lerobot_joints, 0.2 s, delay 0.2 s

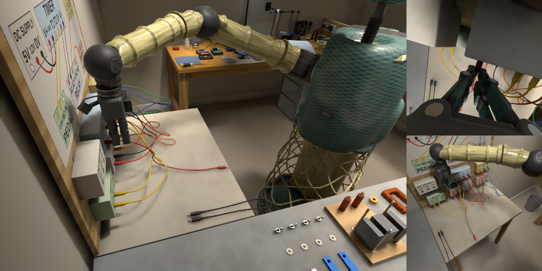R joints 118 30 55 58 -59 -87 47, 954 -322 229, 0 -1 -100, -45 -89 1, 10. Torso joints 572. Base. Camera 1172 255 676, -56 -57 -61, -73 69 3
{"j1.pos": 117.7, "j2.pos": 29.7, "j3.pos": 54.9, "j4.pos": 57.9, "j5.pos": -59.4, "j6.pos": -87.1, "j7.pos": 46.6, "grip.pos": 9, "t1.pos": 572.1, "forward.pos": 0.0, "left.pos": 0.0, "turn_left.pos": 0.0}

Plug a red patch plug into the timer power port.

{"j1.pos": 118.0, "j2.pos": 30.1, "j3.pos": 54.9, "j4.pos": 58.5, "j5.pos": -59.6, "j6.pos": -86.5, "j7.pos": 46.8, "grip.pos": 22, "t1.pos": 572.1, "forward.pos": 0.1, "left.pos": 0.0, "turn_left.pos": 0.0}
